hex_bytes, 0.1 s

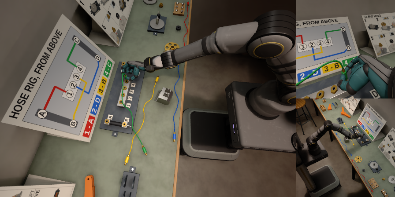R -98 581 343, -60 60 -53, -67 -1 74, 3, tips 16 27 90, 16 48 92, 5 37 53. Base. Camera 1476, 1 92 38, 100 -1 0

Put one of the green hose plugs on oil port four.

7E08088127DE8377D8FFF800800800800800800800800800800800800
